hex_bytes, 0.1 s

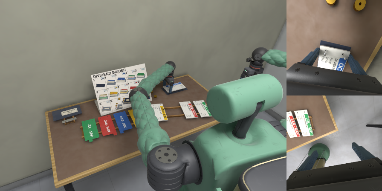R 698 708 1050, 0 100 0, 96 0 28, 110. L 226 966 1349, 0 100 0, -41 0 91, 90. Base. Camera 996, 1 61 79, 100 -2 0

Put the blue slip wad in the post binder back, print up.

8008008008008008000007FD7FE835804805801135800800800
